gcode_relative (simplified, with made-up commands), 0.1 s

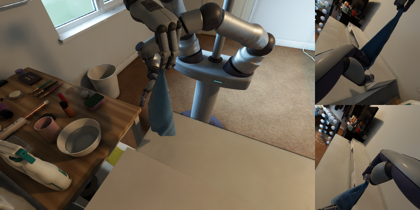R 610 19 1142, 10 25 -96, 33 91 27, 0, tips 15 45 136, 22 52 137, 6 54 139, -12 52 134. L 615 -73 930, 95 -1 -30, -1 -100 1, 30, tips 16 -28 136, 25 -75 138, 5 -75 138, -14 -76 134. Camera 924 191 1358, -56 -40 -73, -54 84 -5

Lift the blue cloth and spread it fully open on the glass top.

T2 G91 G1 X0.0 Y0.0 Z0.0 A0.0 B0.0 C0.0 S29.9
